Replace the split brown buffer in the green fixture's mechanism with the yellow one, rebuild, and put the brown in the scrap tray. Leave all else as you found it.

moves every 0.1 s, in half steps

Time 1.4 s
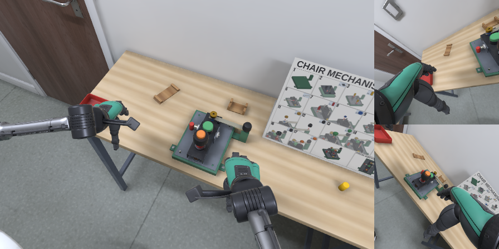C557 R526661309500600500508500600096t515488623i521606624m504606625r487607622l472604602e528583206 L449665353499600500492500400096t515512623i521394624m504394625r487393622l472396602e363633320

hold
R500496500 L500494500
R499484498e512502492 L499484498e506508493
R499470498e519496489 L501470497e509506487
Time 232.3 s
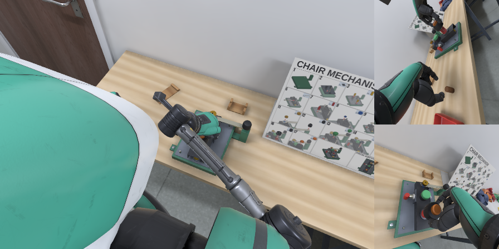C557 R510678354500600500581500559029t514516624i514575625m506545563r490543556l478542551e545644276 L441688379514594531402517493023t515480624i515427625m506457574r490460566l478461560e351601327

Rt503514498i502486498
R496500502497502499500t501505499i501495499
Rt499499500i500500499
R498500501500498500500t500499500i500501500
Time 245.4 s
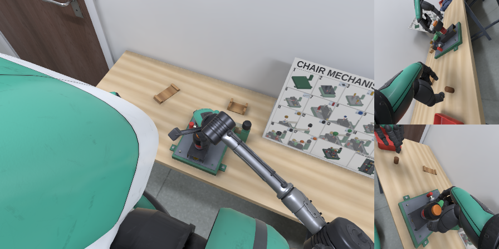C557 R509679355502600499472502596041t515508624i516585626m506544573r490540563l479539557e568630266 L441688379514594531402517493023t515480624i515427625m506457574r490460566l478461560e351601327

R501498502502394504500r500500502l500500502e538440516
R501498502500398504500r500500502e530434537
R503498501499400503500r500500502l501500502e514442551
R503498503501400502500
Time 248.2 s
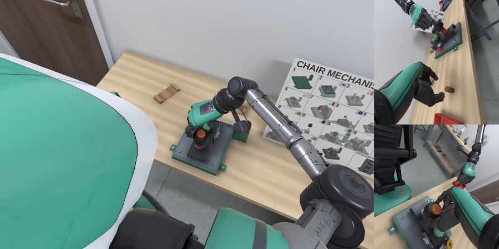C557 R509679355501600499400501503028t515517624i515576625m506544567r490540560l479540554e566617286 L441688379514594531402517493023t515480624i515427625m506457574r490460566l478461560e351601327

R503500503501608502500m500500497r500501497l500500498
R503500501503604501500
R500500500502600499500m500501497r500501498l500501499e522514440
R498498501501598502500e496550443
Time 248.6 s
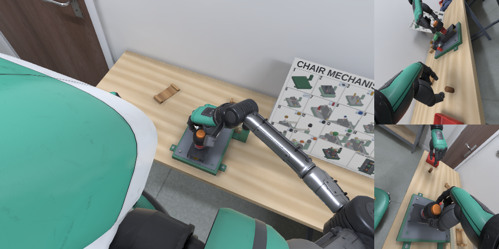C557 R509679355501600499428501570029t515516624i515575625m506544564r490541557l479540552e573618272 L441688379514594531402517493023t515480624i515427625m506457574r490460566l478461560e351601327

R500500500501602502500e477570449
R502500499500606500500t501518497r499501499l500501499
R501500497499610498500
R499500498501610497500
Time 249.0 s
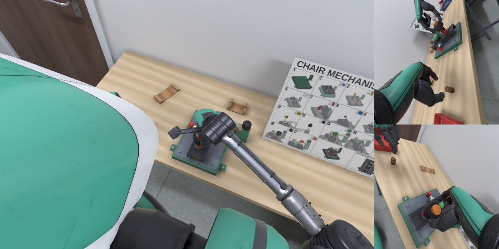C557 R510679355500600499496501600029t514516624i515574625m506545563r490542556l478541551e567631265 L441688379514594531402517493023t515480624i515427625m506457574r490460566l478461560e351601327

R499500498501612497500
R499500498499612498500
R498500496499606498500
R498500496499588498500
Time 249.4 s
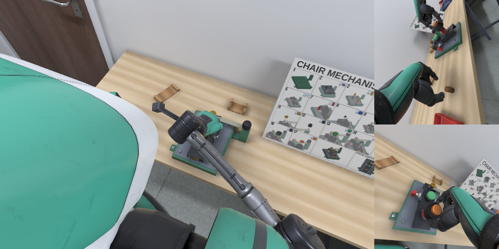C557 R510678355499600500567500575029t514516624i515574625m506545563r490542556l478541551e551643271 L441688379514594531402517493023t515480624i515427625m506457574r490460566l478461560e351601328

R498498496499562498500e445516533
R498498496497532499500
hold
R499500498497502499500
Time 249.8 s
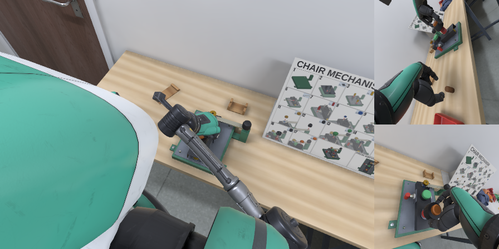C557 R510678355500600500581500559029t514516624i515574625m506545563r490542556l478541551e544645275 L441688380514594531402517493023t515480624i515427625m506457574r490460566l478461560e351601328

hold
hold
hold
R499498498500502500500t503516497i502484497r500501499
Rt501507499i501493499
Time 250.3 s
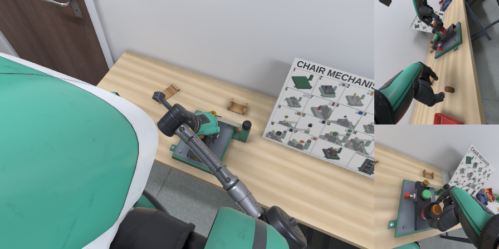C557 R510678355500600499581500559029t514516624i515575625m506545563r490542556l478541551e544645275 L441688380514594531402517493023t515480624i515427625m506457574r490460566l478461560e351601328

R499500498500498500500t500499500i499500500r500499500
R499500498500490500500i500501500r500499500
R500498500500472500500t500498500i500501500
R498498501500452500500t499498500i500501500
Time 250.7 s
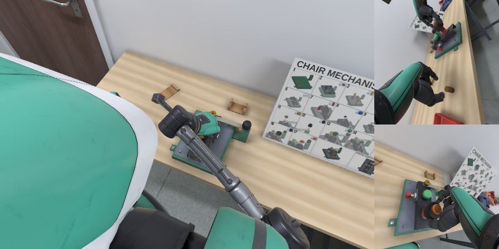C557 R509678355500600499575500566032t514514624i515577625m506545563r490542556l478541551e546645274 L441688379514594531402517493023t515480624i515427625m506457574r490460566l478461560e351601327

R501500502500426500500t499496500i500503500
R502500504500404500500t500494500i500508500m500499505r500498503l500499504e583458461
R502500504501392502500t501496500i501508500m500498507r500499506l500499503
R501498502501390502500i500504500m500498508r500499504l501498506
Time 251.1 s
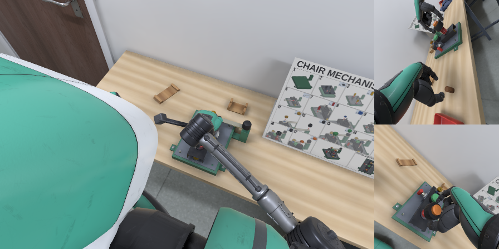C557 R509679355501600498522501598040t514509624i515584625m506543567r490540559l478541554e560637267 L441688379514594531402517493023t515480624i515427625m506457574r490460566l478461560e351601327

R501498502502390504500m500500506r500500502l500500503
R501498502502390504500m500501504r500501504l500500503
R499498503502394504500l500500502e540436522
R499496503501398502500e529432542
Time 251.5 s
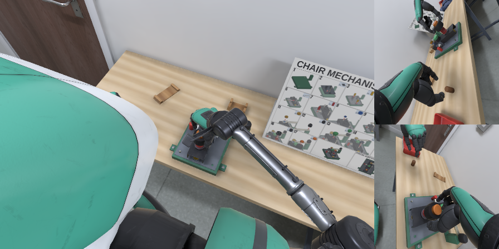C557 R509679355501600499446502584041t515509624i515585625m506544573r490541564l478540558e571625267 L441688379514594531402517493023t515480624i515427625m506457574r490460566l478461560e351601327

R502496504501400502500m500500501r500500502e515440554
R503498503501400502500l501500501
R502500504499398503500r500499501
R498498501499394503500
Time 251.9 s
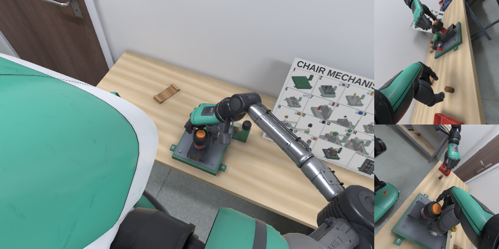C557 R510679356501600500404501527041t515509624i515585625m506544574r490541566l479540559e570618279 L441688379514594531402517493023t515480624i515427625m506457574r490460566l478461560e351601328

R498496501499390503500l500499501
R497498499498390501500
R497498497497390499500e429480586
R497498497499390498500
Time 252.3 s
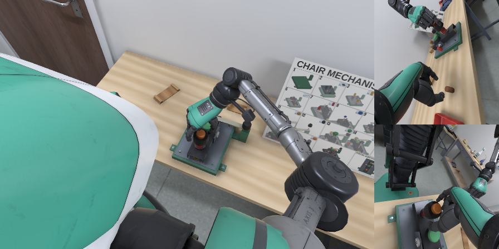C557 R509679355500600500413500451041t515509624i515585625m506544574r490540566l478539560e558616295 L441688379514594531402517493023t515480624i515427625m506457574r490460566l478461560e351601327

R498498496499388498500
R498498496499388498500
R499496498499404498500t500505500i500495500e441476544
R499496498499426498500
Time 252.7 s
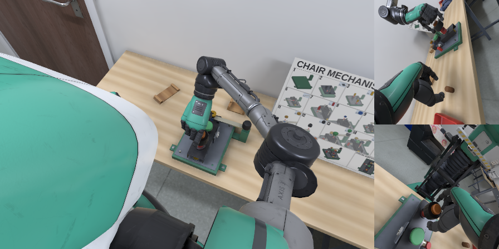C557 R509678355499600500471500404039t515509624i515584625m506544574r490540566l478539560e544612307 L441688379514594531402517493023t515480624i515427625m506457574r490460566l478461560e351601327

R501498497499452498500i500495500
R501500497499476498500t500503500i500495500
Rt500503500i500495500
Rt500503500i500495500
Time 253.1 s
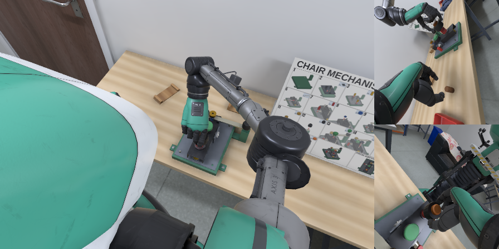C557 R509678355500600500493500400031t515514624i515577626m506544574r490540566l478539560e541611309 L441688379514594531402517493023t515480624i515427625m506457574r490460566l478461560e351601327

R500500500499516498500t500499500i500494500
R501500502499538498500t501504499i501495499l500500499
R501500502500566500500t501511499i501489498m500500497r500500497l501501498
R502500504500592500500t501518497i502482496l501501497e553514466
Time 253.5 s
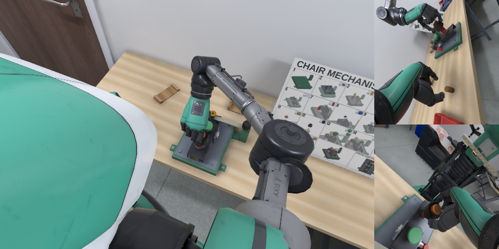C557 R509678355501600499468500405029t515516624i515576625m506544574r490540565l478539559e544612306 L441688379514594531402517493023t515480624i515427625m506457574r490460566l478461560e351601327

R502500504500606500500t501516498m500500497r500500497
R503500503501610502500t501517497i502481496m500500497r500500497l501500497
R503500503501610502500m500500497r500500497e576520425
R503500503500610500500m500500497r500500497l500500498
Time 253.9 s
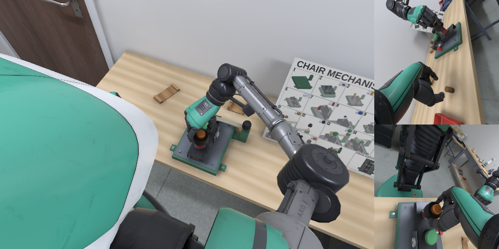C557 R509679355501600499411500454028t515517624i515575625m506544569r490540561l479540555e558616295 L441688379514594531402517493023t515480624i515427625m506457574r490460566l478461560e351601327

R503500503500612500500m500500497r500500497l500500498
R503500503503612501500
R503500503503610501500m500500497r500501497l500501498e554496424
R503500501501606502500e540498432
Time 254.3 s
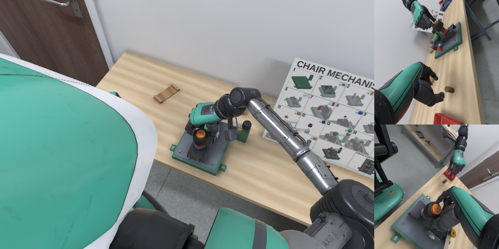C557 R509679355501600499405501532028t515517624i515575625m506544566r490540558l479540553e571618278 L441688379514594531402517493023t515480624i515427625m506457574r490460566l478461560e351601327

R500500500501604502500m500500497l500501498e514530433
R500498500503604501500e488562433
R500500500502606499500m500501498r500501499l500501499
R500500500500610500500
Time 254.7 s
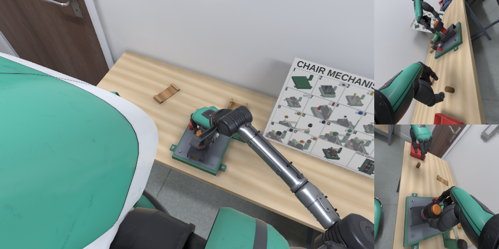C557 R510679355500600499453501588028t515516624i515574625m506544563r490541557l478541551e570627266 L441688379514594531402517493023t515480624i515427625m506457574r490460566l478461560e351601328

R500500500500610500500
R499500498499612498500r499502499
R499500498499612498500
R499500498499612498500
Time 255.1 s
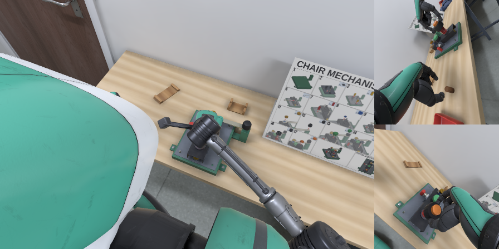C557 R510679355499600500530501595029t514516624i515574625m506545562r490543556l478542551e559639267 L441688379514594531402517493023t515480624i515427625m506457574r490460566l478461560e351601327

R498498496499602498500
R498498496498582496500
R498500496497556497500
R498500496497528499500
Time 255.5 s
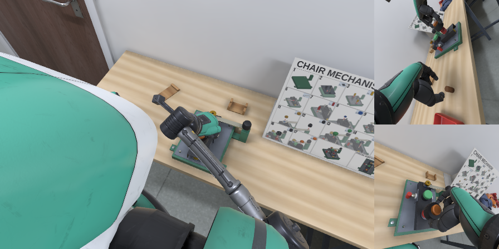C557 R510679355500600500578500562029t514516624i515574625m506545562r490543555l478542551e544646273 L441688380514594531402517493023t515480624i515427625m506457574r490460566l478461560e351601327

hold
hold
R499498498499502498500t502514498i501486497
Rt501505499i501495499
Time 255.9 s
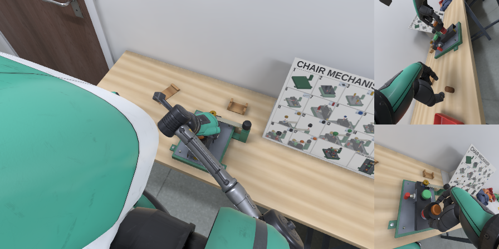C557 R510679355500600500581500559029t515516624i515574625m506545562r490543555l478542551e542646274 L441688379514594531402517493023t515480624i515427625m506457574r490460566l478461560e351601327

R497500499500498500500t499500500i500501500
R499498498500490500500t499499500i500501500
R500498500500472500500t499498500i500501500e529490491
R501500502500452500500t499497500i500501500
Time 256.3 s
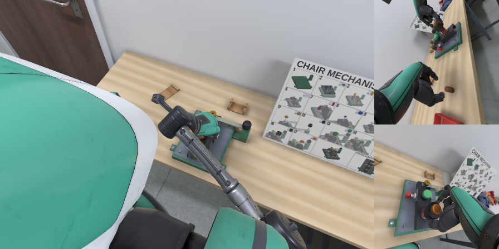C557 R510678355500600500576500565032t514514624i514577625m506545562r490543555l478542551e545645273 L441688379514594531402517493023t515480624i515427625m506457574r490460566l478461560e351601327

R499500503500424500500t500495500i500505500m500500501r500499501l500500501
R499500503500402500500t500494500i500508500m500499506r500498504l500498504
R501498502500392500500t501497500m500500507l500499503e587448464
R501498502501390502500m500500506r500499506l501498505
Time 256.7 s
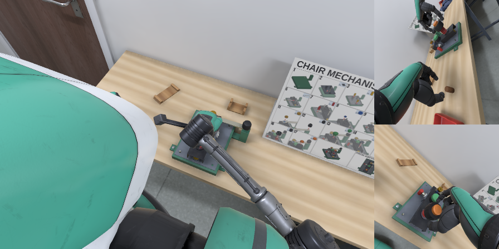C557 R509679355501600499522501598041t514509624i515584625m506544567r490541559l478540554e559638266 L441688379514594531402517493023t515480624i515427625m506457574r490460566l478461560e351601327

R501498502501390502500m500500506l501500503
R501500502499390503500r500500502l500500503
R501498502500394504500r500500502l500500502e540438522
R502496504502398504500m500500502r500500502
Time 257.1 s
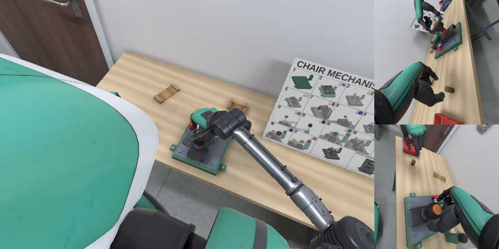C557 R509679355501600499446502584041t515509624i515585625m506544573r490541563l478540558e571626267 L441688379514594531402517493023t515480624i515427625m506457574r490460566l478461560e351601327

R502496504501398502500l501500501
R501498502499396503500r500500502l501500501
R498500501499394503500
R498498501499392503500
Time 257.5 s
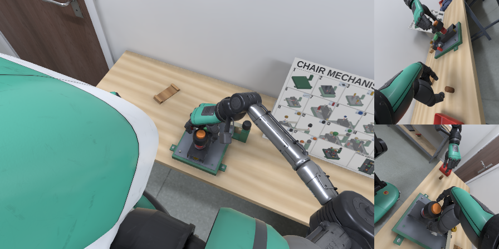C557 R510679356501600500403501526041t515509624i515585625m506544575r490541565l479540559e569622278 L441688379514594531402517493023t515480624i515427625m506457574r490460566l478461560e351601328

R496498500499390503500
R497498499498388501500
R497498497500388500500e434470588
R497498497500388500500
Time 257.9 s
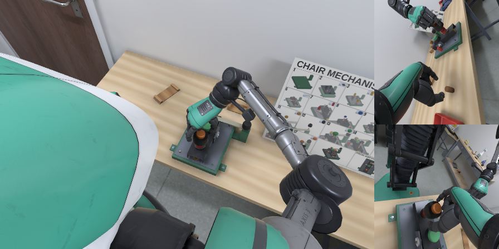C557 R509679355500600500414500449041t515509624i515585625m506544575r490541566l479540559e557619295 L441688380514594531402517493023t515480624i515427625m506457574r490460566l478461560e351601327

R498498496500390500500
R498498496499390498500t500502500i500498500e431472561
R498496496499404498500t500505500i500494500
R497496499499428498500t500505500e463470534
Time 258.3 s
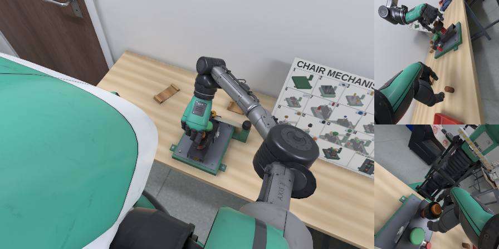C557 R509679355499600500472500404038t515511624i515583625m506544575r490541566l479540559e544613306 L441688379514594531402517493023t515480624i515427625m506457574r490460566l478461560e351601327

R499498498499456498500t500504500i500495500
R502498499499478498500t500504500i500495500
R501500497i500495500
Rt500504500i500495500
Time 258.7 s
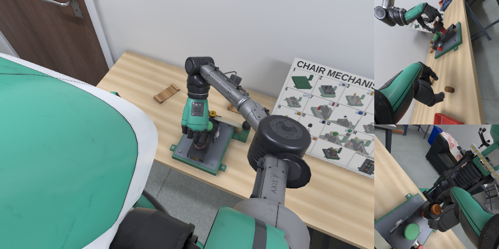C557 R509678355500600500493500400031t515515624i514577625m506544575r490541566l479540559e542610309 L441688379514594531402517493023t515480624i515427625m506457574r490460566l478461560e351601327

R500500500499502498500i501496500m500500499
Rt501510499i502490499m500500497r500500498l500500498
Rt501517498i502484497r500500497
Ri502483497m500500497l501500497
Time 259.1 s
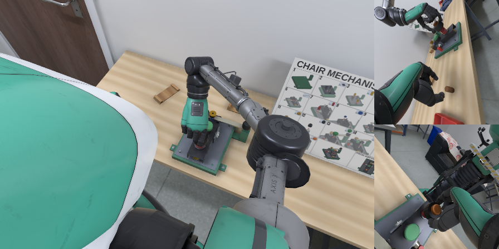C557 R509678355501600500492500400029t515516624i515576625m506544572r490541564l478540558e541610309 L441688379514594531402517493023t515480624i515427625m506457574r490460566l478461560e351601327

Rt502518497i502482496m500500497r500500497
Rm500500497r500500497l501501498
Rm500500497l500500498
R502502499m500500497r500500497l500500498
hold
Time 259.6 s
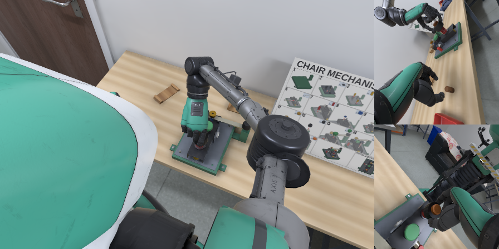C557 R509678355501600500492500400028t515517624i515575625m506544567r490541559l479540554e541610309 L441688379514594531402517493023t515480624i515427625m506457574r490460566l478461560e351601327

Rm500500497r500501497l500501498
hold
Rm500500497r500501498l500501498
R502500499500504500500
R502500499500516500500
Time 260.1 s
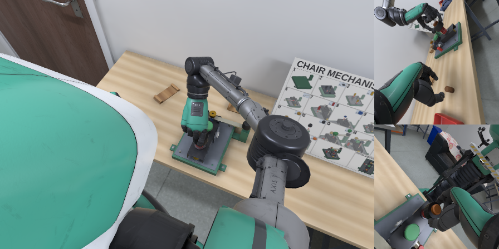C557 R509678355501600500491500400028t515517624i515575625m506544563r490542557l478541552e542610309 L441688379514594531402517493023t515480624i515427625m506457574r490460566l478461560e351601327

R503502501500532500500t502518497m500501499r500501499l500501499e515500494
R503502501500550500500
R503502503500564500500
R503502503499572503500
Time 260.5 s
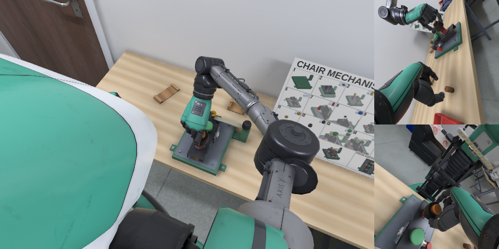C557 R509679355501600500459500409028t514517624i515575625m506545563r490542556l478542551e546612306 L441688379514594531402517493023t515480624i515427625m506457574r490460566l478461560e351601328

R503502503501576502500
R503502503500578500500e553512457
R503502503500578500500
R503502503500578500500
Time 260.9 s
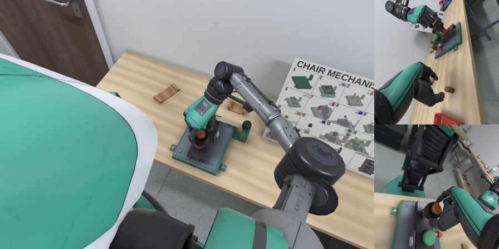C557 R509679355501600499418500443028t514517624i515576625m506545562r490542556l478542551e556614298 L441688379514594531402517493023t515480624i515427625m506457574r490460566l478461560e351601327

R503502503501578502500
R503502503501578502500e550508441
R503502503500578500500
R503502501500578500500
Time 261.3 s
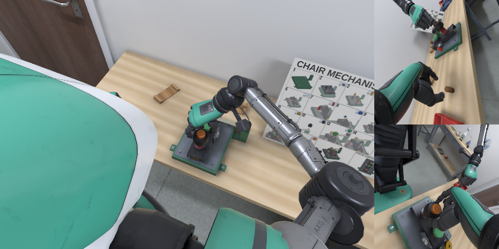C557 R509679355501600499400501495028t515517624i516576625m506545562r490542556l478542551e566616286 L441688379514594531402517493023t515480624i515427625m506457574r490460566l478461560e351601327

R503502501501578502500
R503500501501578502500
R503502501502578499500e531488456
R501502502502578499500
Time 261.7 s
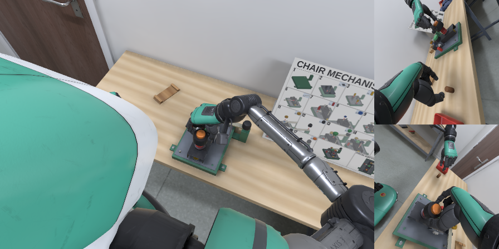C557 R510679355501600499413501549028t515517624i516576625m506545562r490542556l478542551e573616275 L441688379514594531402517493023t515480624i515427625m506457574r490460566l478461560e351601327

R500502500500578500500
R500502500501578502500t503518497r499501500
R500502500500578500500
R500502500500578500500
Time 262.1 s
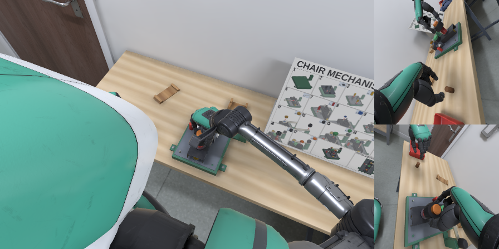C557 R510679355500600499452501588028t513517624i516575625m506545562r490543556l478542551e575617270 L441688379514594531402517493023t515480624i515427625m506457574r490460566l478461560e351601327

R500500500502578499500
R501500502502580499500t507518497
R501500502502574499500
R500500500500480500500t510518497i500483497
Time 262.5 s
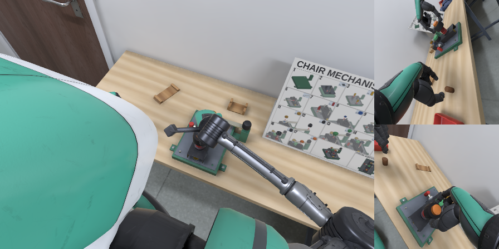C557 R510679355499600500504500600028t511517624i517575625m506545562r489543556l478542551e570626269 L441688379514594531402517493023t515480624i515427625m506457574r490460566l478461560e351601327

R500500500
hold
Rt502519497
hold
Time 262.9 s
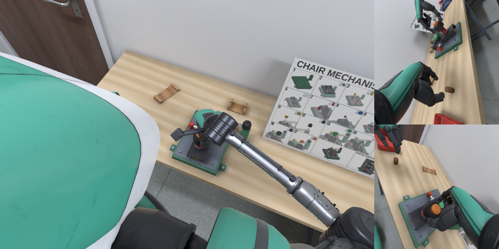C557 R510679355499600499482501598029t518516624i515575625m506545562r489543556l478542551e572623268 L441688379514594531402517493023t515480624i515427625m506457574r490460566l478461560e351601328

R497500499500504500500
R498500501502510499500
R499500503502516499500
R499500503502520499500
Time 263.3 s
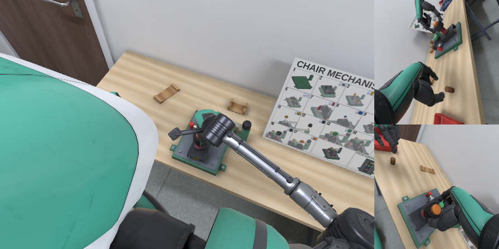C557 R510679355500600500488500599029t516516625i515575625m506545562r489543556l478542551e571624268 L441688379514594531402517493023t515480624i515427625m506457574r490460566l478461560e351601327

R499500503502520499500
R501500502500520500500e492506508
R501500502500520500500
R501500502500516500500
